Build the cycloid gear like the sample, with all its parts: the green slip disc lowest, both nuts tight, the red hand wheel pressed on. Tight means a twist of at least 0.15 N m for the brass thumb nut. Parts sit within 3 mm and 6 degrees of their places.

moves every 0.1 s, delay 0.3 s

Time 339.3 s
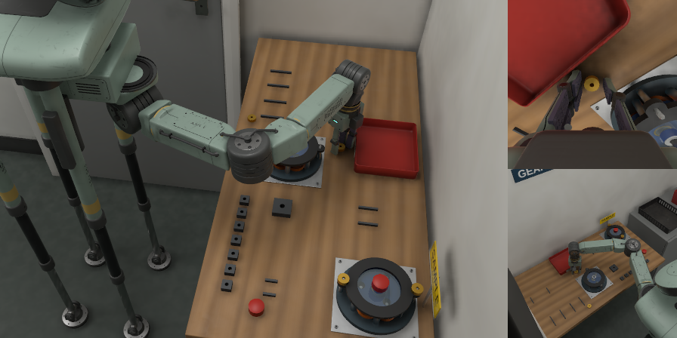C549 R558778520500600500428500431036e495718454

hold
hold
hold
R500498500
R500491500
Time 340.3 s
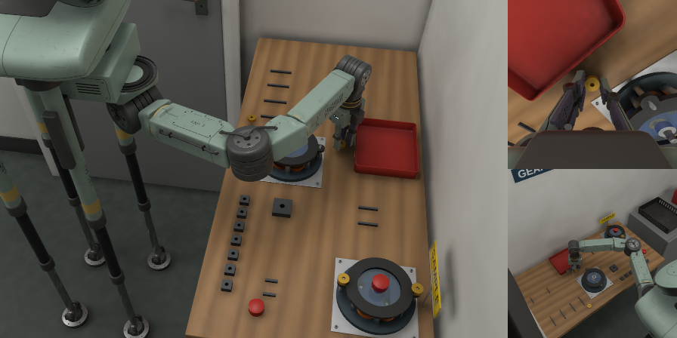C549 R558772520500600500428500431024e495715455

hold
hold
R500491500
R500481499
R496470497
R489466493
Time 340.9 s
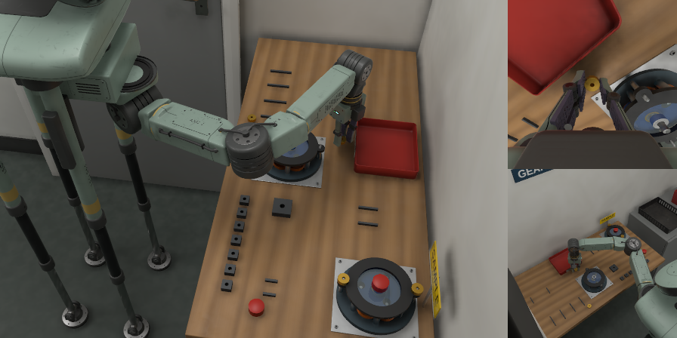C549 R558770520500600500428500431024e495714455

R478473485
R469486477
R469498477
R475504482
R485508490
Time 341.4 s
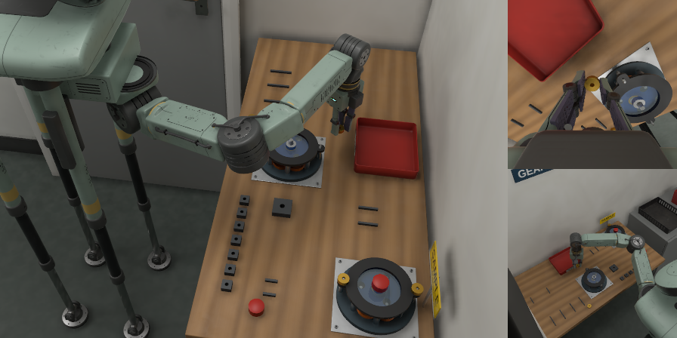C549 R551756515501600500428501431024e487707448

R494511496
R498508499
hold
hold
hold
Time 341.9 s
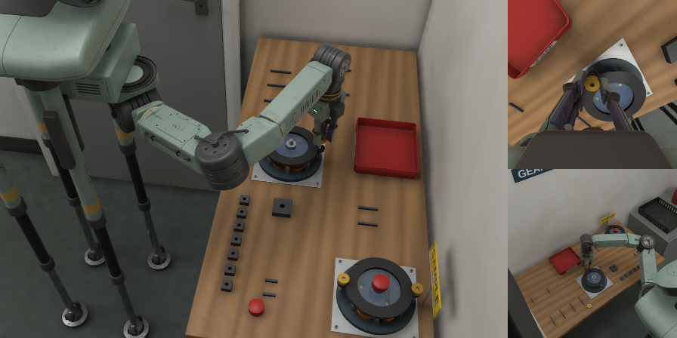C549 R542758509500600500428500431024e481708442

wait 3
R500501499499500500500
R500503499
R500504500
R500505500
R500505500
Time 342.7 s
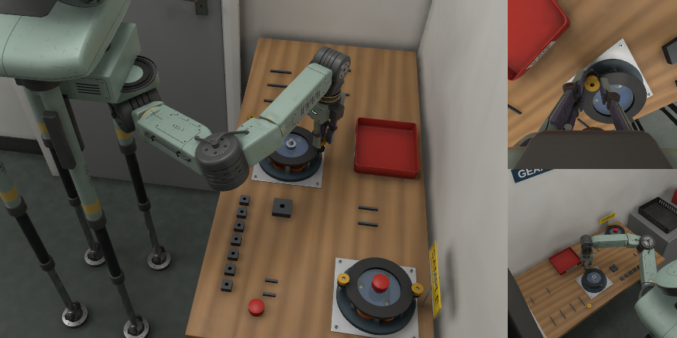C549 R542759508500600500428500431024e481708442

R500506500
R500505500
R500503500
hold
hold
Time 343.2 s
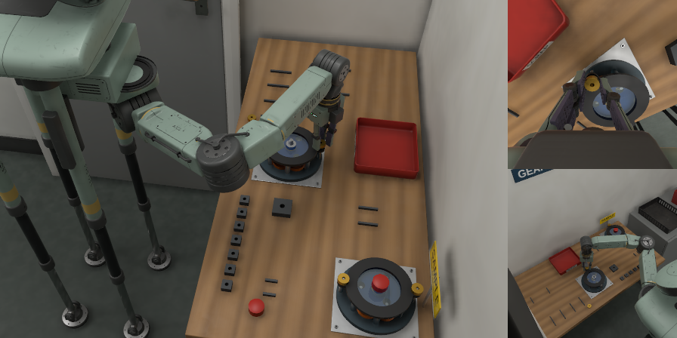C549 R542762509500600500428500431024e482710442

R501501499500522500500
R501501499500544500500
R501501499500551499500
R501501499500552499500
R501501499500552500500
R501501499499552500500
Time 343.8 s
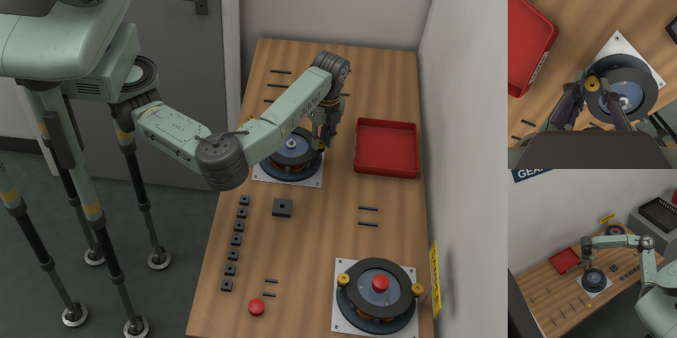C549 R542762509500600500409500458024e481708442

R500501499499552499500
R500501499500552499500e499499500
R500501499500552500500
R500501499499552500500e500496502
R500501499499552500500e501502500
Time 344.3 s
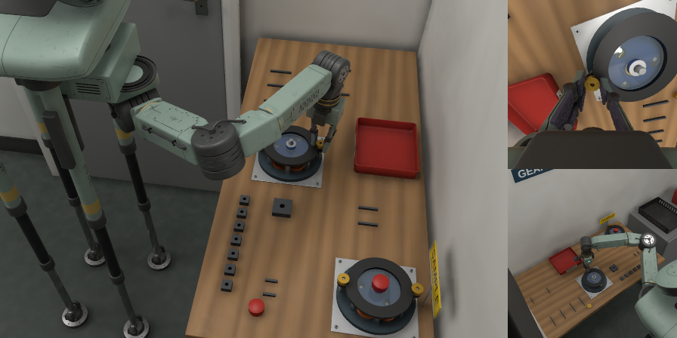C549 R542762509500600500414500552024e479700443

R500501499500552500500
R500501499499551500500e501502500
R500501499499552500500e502505499
R500501499500552500500
R500501499500552500500e500498501
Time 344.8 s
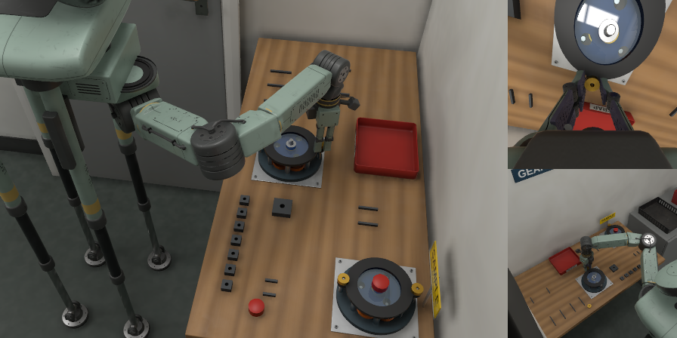C549 R542762509500600500505500600024e479701443

R500501499499552500500e501503500
R500501499500552500500
R500501500500552500500e500499500
R500501500499552500500e502503500
R500501500500552500500
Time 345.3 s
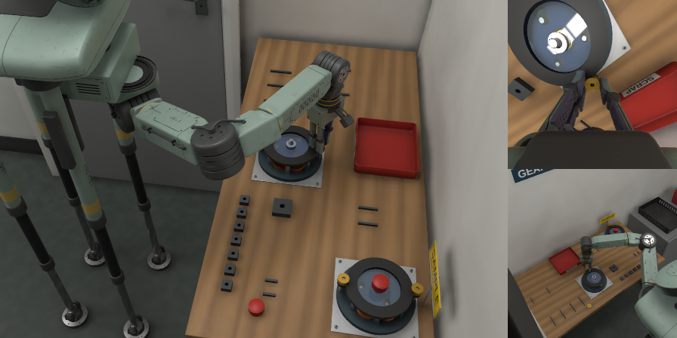C549 R542762508500600500580500560024e480701443

R500501500500549500500
R500501500499530500500
R500501500500510500500
hold
hold
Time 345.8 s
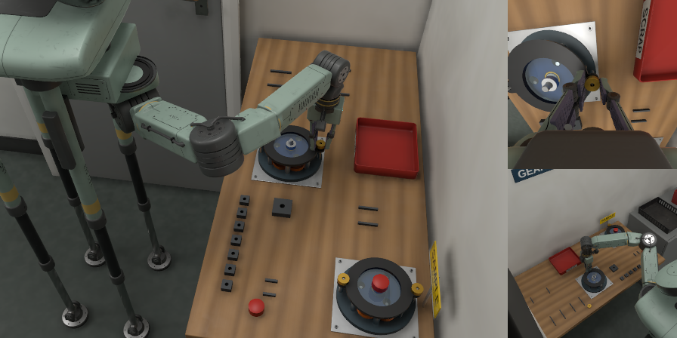C549 R542762508500600500593500463024e479698444

R500501500500499500514
R500501500500499500508
hold
hold
R500499500500496500500
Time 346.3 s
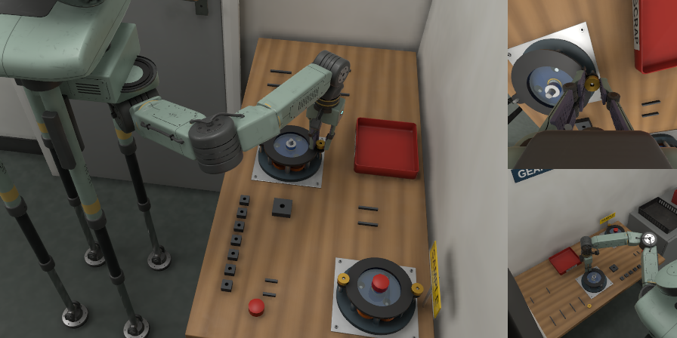C549 R542762508500600500591500459025e479698444

R500499500500477500500
R500500500500457500500
R500500501500448500500e504517496
R500500500500446500500
R501500500500445500500
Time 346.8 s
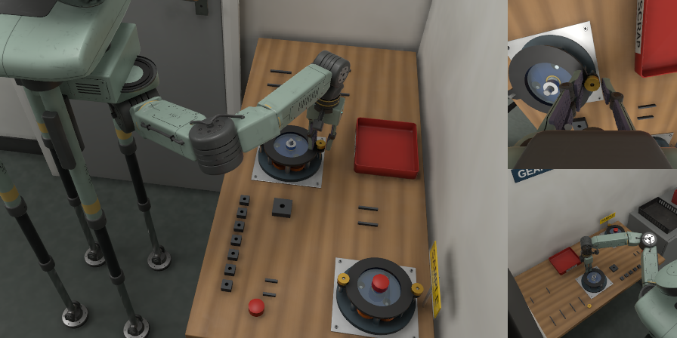C549 R542762508500600500598500483032e479700443

R500500500499447500500
R500501501499445500500
R500501500500445500500
R500500499500445501500e503514498
R500500500500446500500
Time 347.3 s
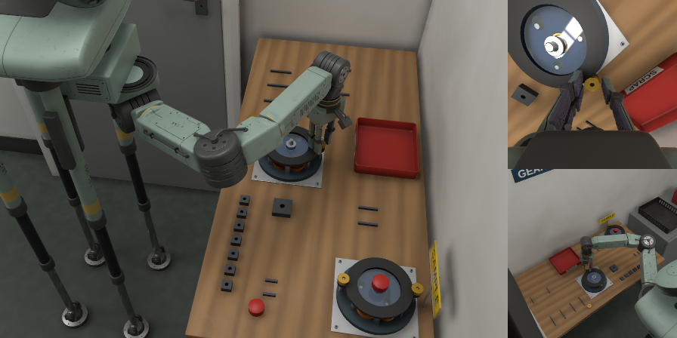C549 R542762508500600500574500567032e481707442

R500500500500446500500
R500500500500447500500
R500500500500446500500
R500500500499446500500e501503500
R500500500499445501500e500495501
